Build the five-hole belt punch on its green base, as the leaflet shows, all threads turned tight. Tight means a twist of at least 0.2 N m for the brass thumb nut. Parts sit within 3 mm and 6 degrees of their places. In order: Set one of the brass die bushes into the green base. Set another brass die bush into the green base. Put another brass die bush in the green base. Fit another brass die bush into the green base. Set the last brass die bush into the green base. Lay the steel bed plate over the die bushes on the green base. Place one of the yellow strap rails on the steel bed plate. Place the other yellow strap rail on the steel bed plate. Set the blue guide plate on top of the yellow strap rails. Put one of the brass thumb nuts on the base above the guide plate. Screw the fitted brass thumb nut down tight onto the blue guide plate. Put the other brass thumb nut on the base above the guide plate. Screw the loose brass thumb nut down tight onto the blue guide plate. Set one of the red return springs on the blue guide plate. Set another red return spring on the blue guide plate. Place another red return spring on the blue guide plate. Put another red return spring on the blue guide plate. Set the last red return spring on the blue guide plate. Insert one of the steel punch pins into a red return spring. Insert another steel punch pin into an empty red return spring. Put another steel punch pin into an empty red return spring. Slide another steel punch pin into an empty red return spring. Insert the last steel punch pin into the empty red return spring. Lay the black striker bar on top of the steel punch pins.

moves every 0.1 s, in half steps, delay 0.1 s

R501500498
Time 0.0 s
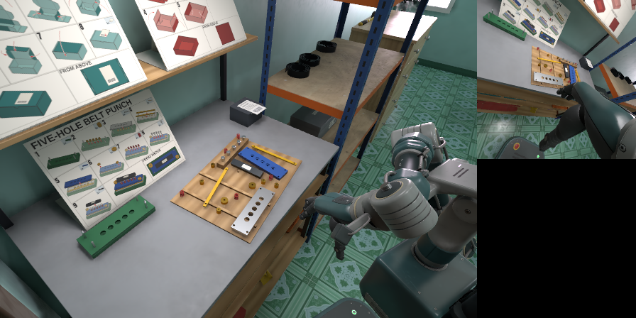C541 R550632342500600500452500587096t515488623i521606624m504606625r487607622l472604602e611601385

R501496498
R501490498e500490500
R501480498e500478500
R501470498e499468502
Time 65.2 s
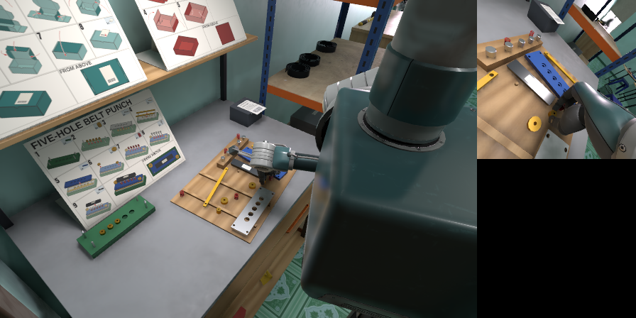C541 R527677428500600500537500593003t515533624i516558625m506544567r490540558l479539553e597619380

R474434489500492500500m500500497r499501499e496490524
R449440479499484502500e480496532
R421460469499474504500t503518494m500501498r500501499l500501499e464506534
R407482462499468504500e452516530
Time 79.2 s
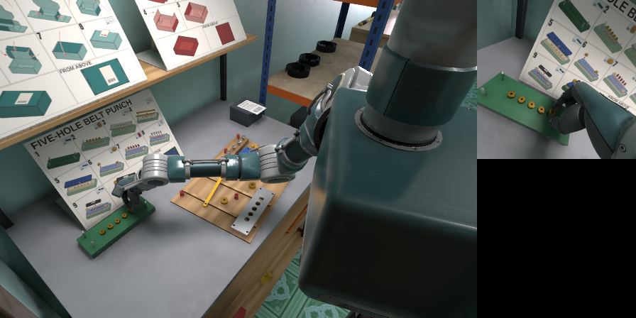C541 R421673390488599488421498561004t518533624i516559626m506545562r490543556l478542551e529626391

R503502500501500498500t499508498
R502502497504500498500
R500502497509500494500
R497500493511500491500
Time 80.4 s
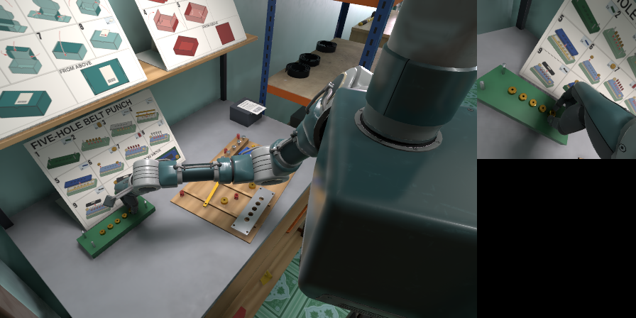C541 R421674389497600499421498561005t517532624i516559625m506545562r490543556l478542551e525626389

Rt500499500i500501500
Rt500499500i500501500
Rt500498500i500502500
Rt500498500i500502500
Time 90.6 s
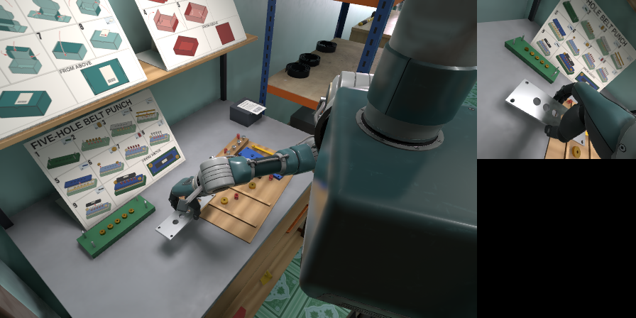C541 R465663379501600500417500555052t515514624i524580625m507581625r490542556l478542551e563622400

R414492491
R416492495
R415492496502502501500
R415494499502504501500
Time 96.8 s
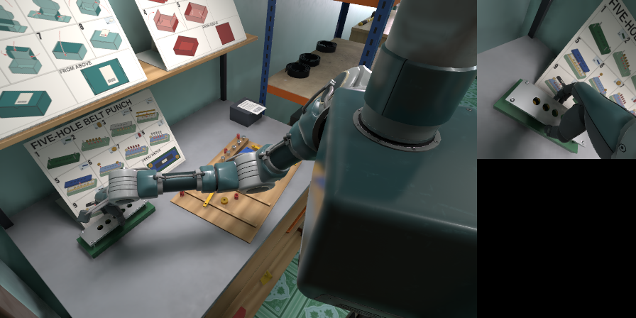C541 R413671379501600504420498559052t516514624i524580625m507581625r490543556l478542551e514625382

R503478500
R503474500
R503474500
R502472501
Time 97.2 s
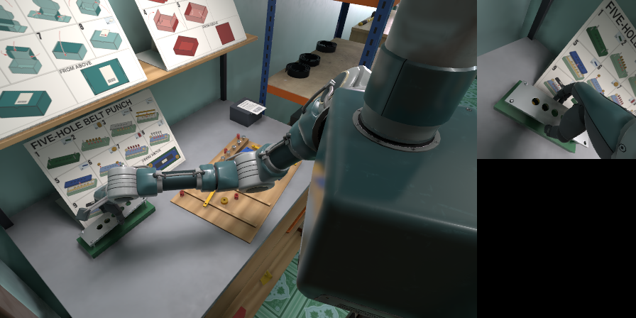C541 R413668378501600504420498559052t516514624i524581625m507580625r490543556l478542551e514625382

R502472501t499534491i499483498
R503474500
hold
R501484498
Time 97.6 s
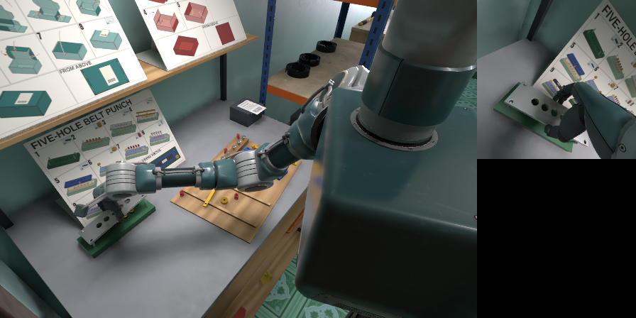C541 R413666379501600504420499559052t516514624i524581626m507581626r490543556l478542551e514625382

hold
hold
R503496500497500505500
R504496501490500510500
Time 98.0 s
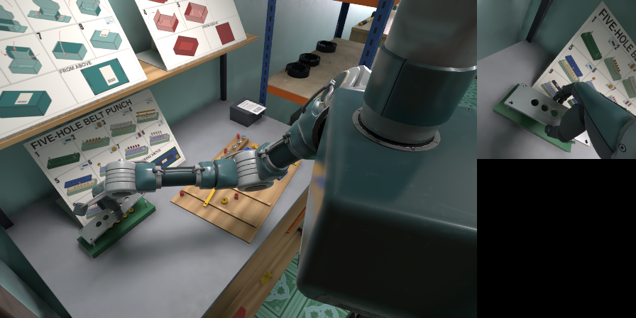C541 R413665379501600504420498559052t515514624i524581626m507581626r490543556l478542551e514625383

R506496502485500514500
R509496501484500516500
R507496500485502514500
R507496500490502510500
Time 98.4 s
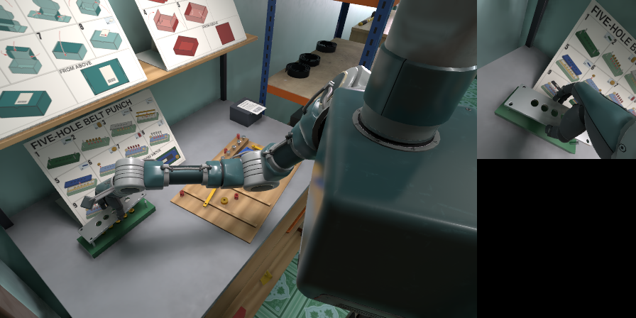C541 R413665379492600495420497560052t514514624i524581626m507581626r490543556l478542551e519626384

R503494500495500507500
Rt505533491m499481494
hold
hold
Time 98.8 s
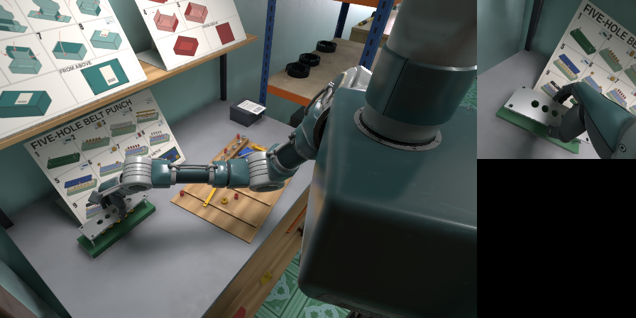C541 R414665379487599490421496561052t512514624i524580626m507581626r490543556l478542551e521627385

R502494497
hold
Rt505534491m499482495
R502496497e497496505
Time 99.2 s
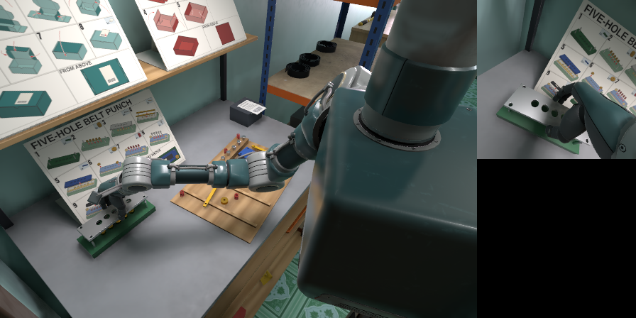C541 R414665379487599490420496560052t513514624i524580626m507581625r490543556l478542551e521627384

Re497496505
R502494497
hold
hold
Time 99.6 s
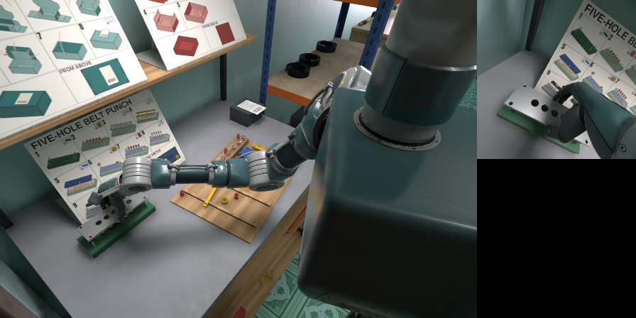C541 R414665379487599490420496560052t515514624i524580626m507581626r490543556l478542551e521627385

R501498498
R501502498500502500500
R501502498
R501502498
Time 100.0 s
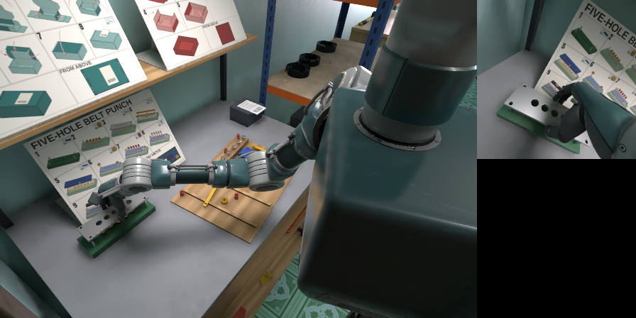C541 R414666379487599490421496561052t515514624i524580626m507581626r490543556l478542551e521627385

R502500497
R503500495
R502500497
R501500498
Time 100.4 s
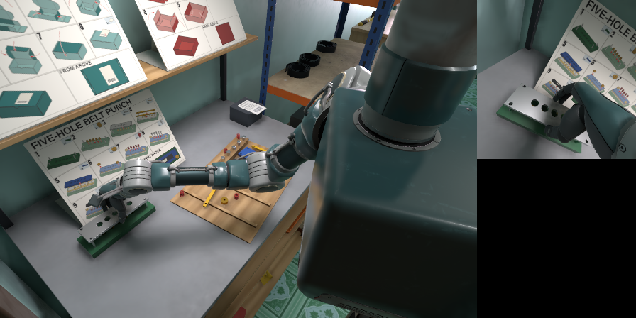C541 R414667379487599490421496561052t515514624i524580626m507581626r490543556l478542551e522627384

R500500500
R500500500t505534491
R501500498
R504500498
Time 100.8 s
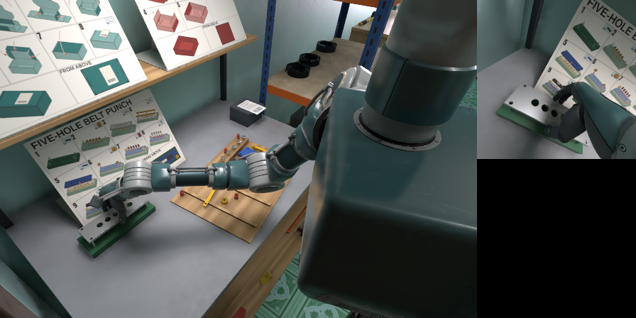C541 R414668379487599490421496561052t515514624i524580626m507581626r490543556l478542551e522628384

R505502496
R503502495
R502502497
R502504497
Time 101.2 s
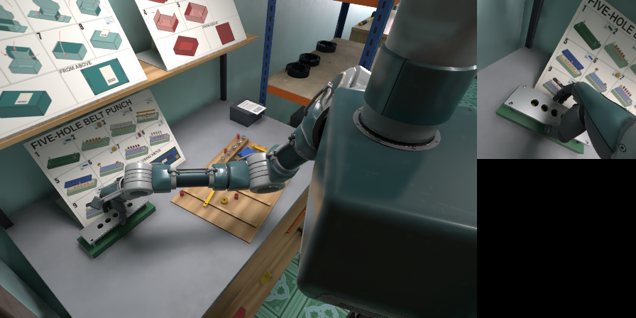C541 R414669379487599491421495561052t516514624i524581626m507581625r490543556l478542551e522628384

hold
hold
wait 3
R503502495500498500500
R502502494
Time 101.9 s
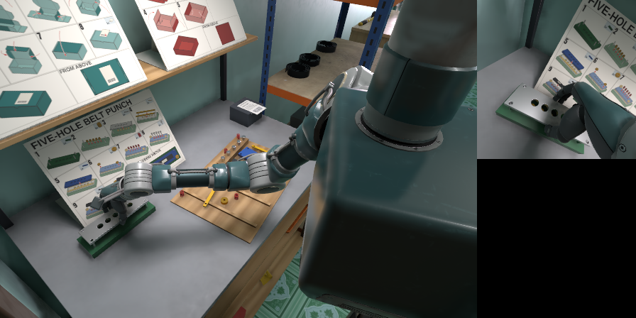C541 R414669379487599491421495561052t516514624i524581626m507581625r490543556l478542551e522628384

R501502496500500500500
R500502497
R498502499500502500500
R501502498
R502498497500502500500
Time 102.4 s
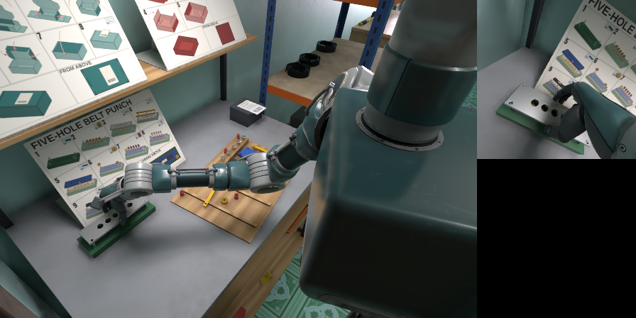C541 R414670379487599490421496561052t516514624i524580626m507581625r490543556l478542551e522628384

R505490496
R506490495
R503494495
R501494496
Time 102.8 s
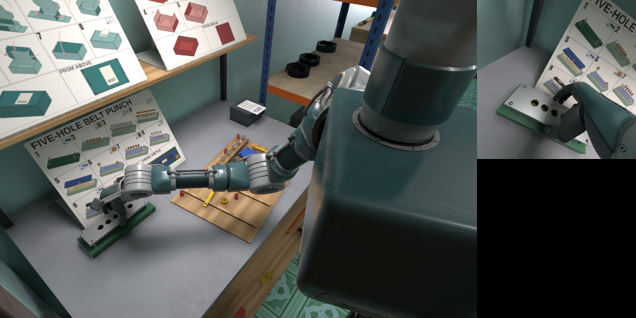C541 R414671379487599490421496561052t516514624i524581626m507581626r490543556l478542551e522628383

hold
hold
R501494498
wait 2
R502498497
R502504497
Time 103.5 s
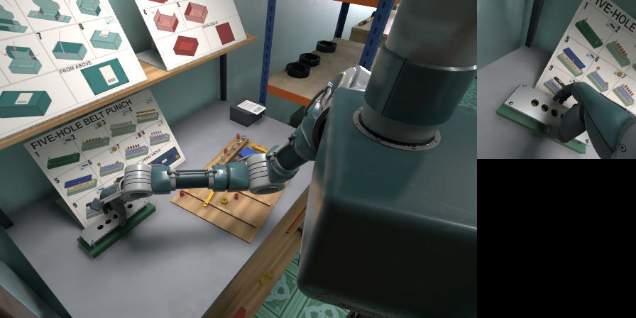C541 R414671379487599490421496561052t515514624i524581626m507581626r490543556l478542551e522628383

R502510497
R502510497
R502510497
R502508497
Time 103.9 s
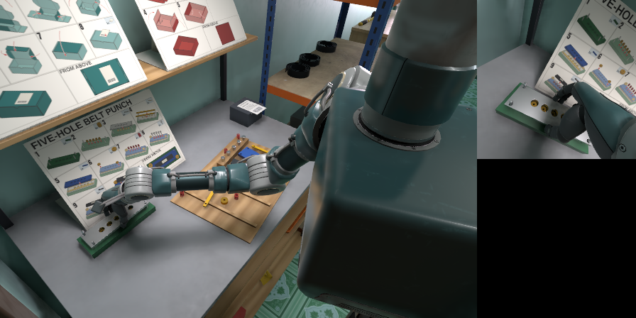C541 R414673379487599490421496561052t515514624i524581626m507581626r490543556l478542551e522628383

hold
hold
hold
hold
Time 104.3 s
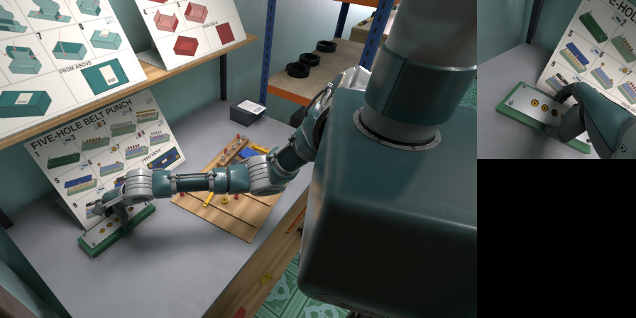C541 R414675379487599490421496561052t515514624i524581626m507581626r490543556l478542551e522629382

hold
R501496498
R501500498t502518497i499491499m499491498
Rt499500500i500500501m500500501
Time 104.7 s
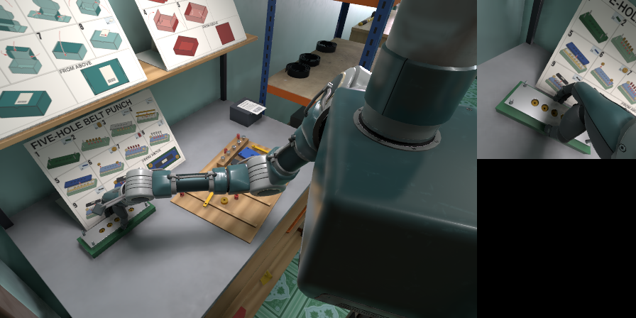C541 R414675379487599490421496561052t516514624i524581626m507581626r490543556l478542551e522629382

Rt500499500i500501500m500501500
Rt500498500i500501500m500501500
Rt500499500i500502500m500502500
Rt500498500i500503500m500502500
Rt500490499i500508499m500507499r500498503l501498502
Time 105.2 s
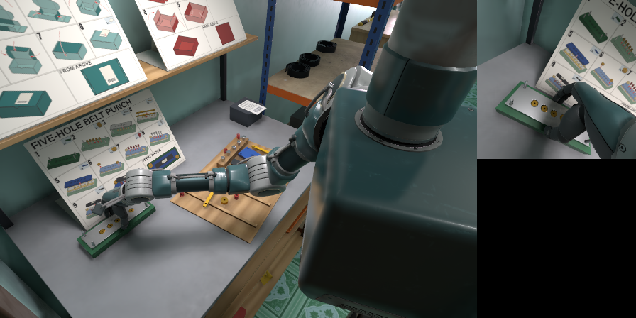C541 R414675379487599490421496561057t515512624i524583626m507584626r490543556l478542551e522629382

Rt500489500i500506499m500506499r500497504l500499503
Rt500493500i500502499m500502499r500498507l500498506
Rt500500501i500499500
Rt500503500r500500504l500500503
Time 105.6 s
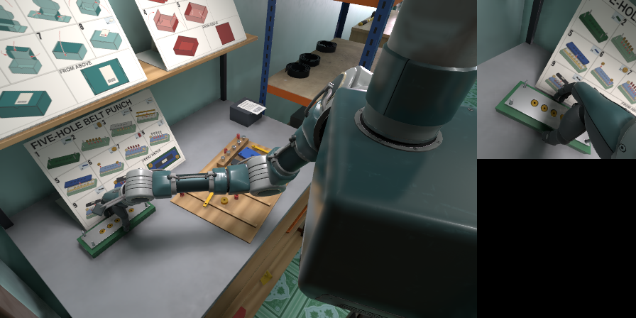C541 R414675379487599490421496561073t515502624i524589625m507589625r490540561l478540555e522629382

Rt500503500l501500502
Rr500500502
hold
Rl500500501
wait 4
R503468500t500506500i500495500m500494500
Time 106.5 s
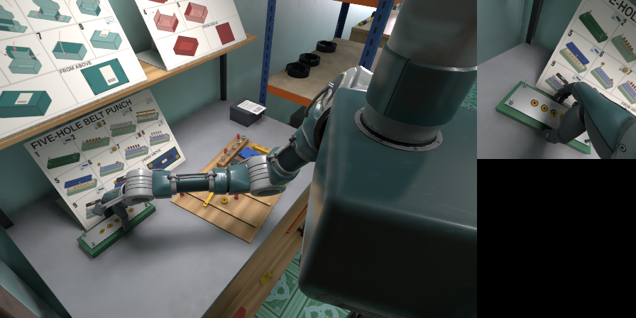C541 R414675379487599490421496561068t515505624i524588625m507588625r490540566l478539559e522629382

R509438504500498500500t500512500i500489500m500489500e502488526
R537438521503494500500t500513500i500488500m500488500
R570460539505490496500t500511500i500488500m500488500
R592480550503490495500t500510500i500488500m500488500
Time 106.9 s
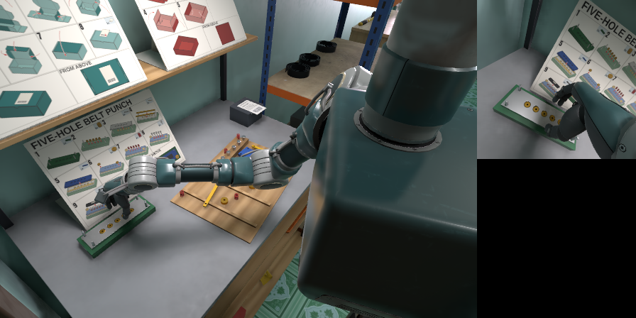C541 R417666381487599491420495560048t515515624i524578625m507578625r490540566l478539559e524627387

R597492550503488495500t500509500i500495500m500495500
R597498550503488495500t500502500i500495500m500495500
R595498552505488493500t500503500
R597500553505488493500m500498500e593450562
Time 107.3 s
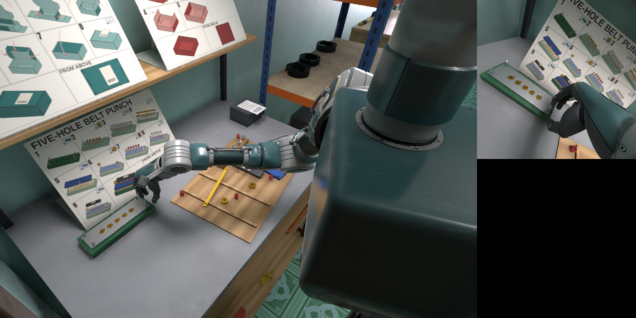C541 R439663393492599493415497552028t515525624i524568626m507568625r490540566l478539559e543624399

R597500553505488496500t500512497i499494498m499495498r500500498l501500498e596438562
R599500554505488496500t500501500i500499500m500499500r500500501l501500500
R600500553503488495500r500500501
R597498553505488493500m500502501
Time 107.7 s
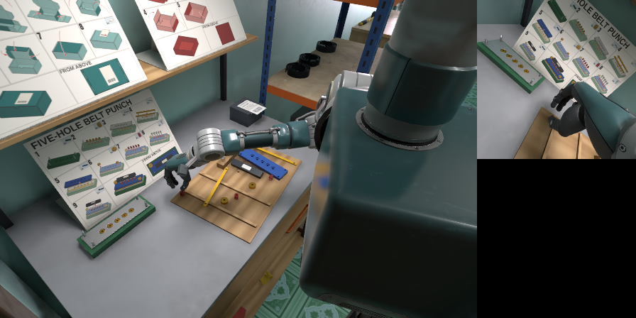C541 R460663405496600496410498544019t515531623i524564625m506564625r490540565l479539559e563612412

R595500552505488493500i500501500
R594508551503488495500
R587518546503488495500
R560534530
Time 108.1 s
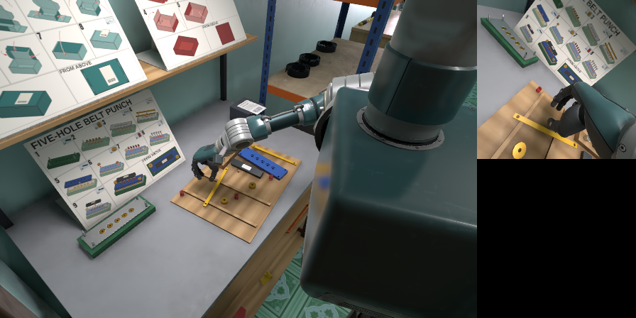C541 R480665417500600498407500536023t515527624i524566625m506566625r490540566l479539559e579591421

R530546513501496498500
R510534502
R503512500
R501502498
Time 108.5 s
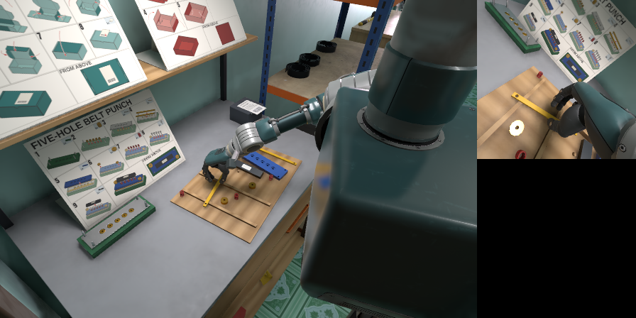C541 R486671420501600499406501533023t515527624i524566625m506566625r490540566l479539559e583586421

hold
R501502498
R500516497
R501530496
R501532496
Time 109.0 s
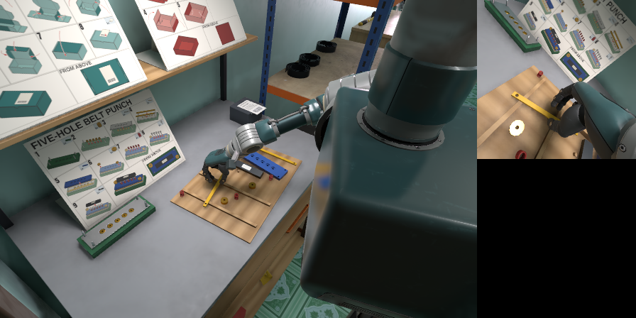C541 R486673420501600499406501533023t515527624i524566625m506566625r490540566l479539559e582588421

R501526498
R501514498
hold
R500500497
